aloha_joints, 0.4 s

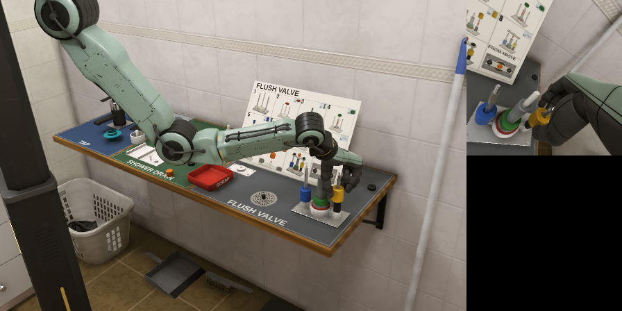R joints 42 28 75 24 -74 -41, 627 -369 106, 2 0 -100, 100 -3 2, 39, tips 20 26 149, 31 84 150, 9 83 150, -14 51 71. Torso joints 776. Base. Camera -185 -1135 802, 46 75 -47, 84 -55 -6
[0.740, 0.497, 1.309, 0.426, -1.294, -0.718, 0.34, 0.020, 0.026, 0.149, 0.031, 0.084, 0.150, 0.009, 0.083, 0.150, -0.014, 0.051, 0.071, 0.776, 0.000, 0.000, 0.000]

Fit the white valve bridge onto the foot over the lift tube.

[0.740, 0.510, 1.377, 0.418, -1.366, -0.685, 0.32, 0.020, 0.028, 0.149, 0.031, 0.084, 0.150, 0.009, 0.084, 0.150, -0.014, 0.049, 0.078, 0.776, 0.000, 0.000, 0.000]
